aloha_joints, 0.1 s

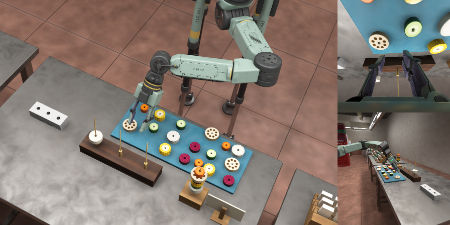R joints -30 100 88 116 109 75 110, 726 -256 82, 48 -19 -86, 35 93 0, 45. Torso joints 619. Base. Camera 1695 -49 1457, -60 -6 -80, -20 98 8
[-0.524, 1.750, 1.532, 2.030, 1.895, 1.313, 1.920, 0.37, 0.619, 0.000, 0.000, 0.000]

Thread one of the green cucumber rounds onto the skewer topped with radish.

[-0.644, 1.738, 1.526, 2.160, 1.902, 1.327, 1.899, 0.36, 0.619, 0.000, 0.000, 0.000]
